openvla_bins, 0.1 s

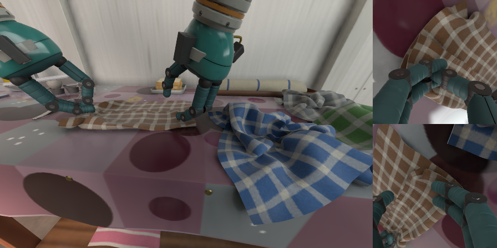R -5 -27 255, -26 64 72, 58 70 -41, 52, tips 0 -66 145, 12 3 146, -12 4 147. L -217 -33 268, 32 67 67, 71 -64 30, 0, tips 0 -1 137, 12 8 142, -12 8 141. Base. Head 6 29. Camera 926, 0 -88 -48

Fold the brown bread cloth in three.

128 126 128 126 130 128 147 128 123 127 128 142 131 128 142 131 128 126 128 126 126 128 5 128 131 128 128 125 128 128 125 128 128 128 128 128 128
